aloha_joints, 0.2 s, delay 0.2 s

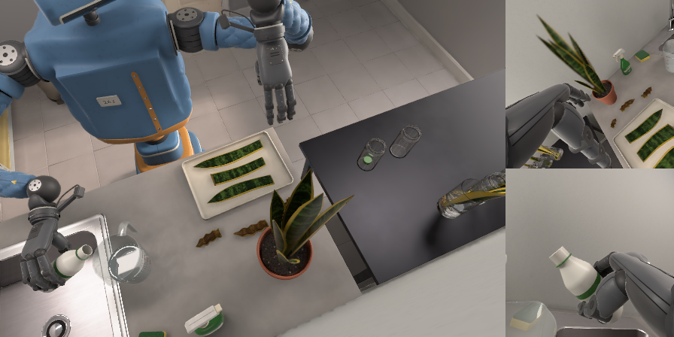R joints 76 46 -80 112 -8 -64 107, 652 -180 367, 76 21 -62, 65 -28 71, 38, tips 17 17 123, 26 69 124, 6 73 124, -15 76 121. L joints 97 67 -39 110 84 -112 36, 424 384 543, 0 0 -100, -100 0 0, 96, tips 17 13 122, 29 -106 123, 6 -107 125, -18 -107 121. Torso joints 395. Camera 893 224 1134, -45 11 -89, 27 96 -1
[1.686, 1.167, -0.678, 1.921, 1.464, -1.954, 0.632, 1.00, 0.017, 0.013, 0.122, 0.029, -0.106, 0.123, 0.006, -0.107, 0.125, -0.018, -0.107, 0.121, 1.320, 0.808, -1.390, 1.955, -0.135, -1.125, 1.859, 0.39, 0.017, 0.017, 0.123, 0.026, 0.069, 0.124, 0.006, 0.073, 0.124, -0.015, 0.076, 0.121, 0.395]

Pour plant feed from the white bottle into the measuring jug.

[1.686, 1.167, -0.678, 1.921, 1.464, -1.954, 0.632, 1.00, 0.017, 0.013, 0.122, 0.029, -0.106, 0.123, 0.006, -0.107, 0.125, -0.018, -0.107, 0.121, 1.314, 0.806, -1.398, 1.950, -0.159, -1.125, 1.849, 0.24, 0.020, 0.045, 0.116, 0.025, 0.054, 0.120, 0.006, 0.064, 0.122, -0.015, 0.073, 0.120, 0.395]
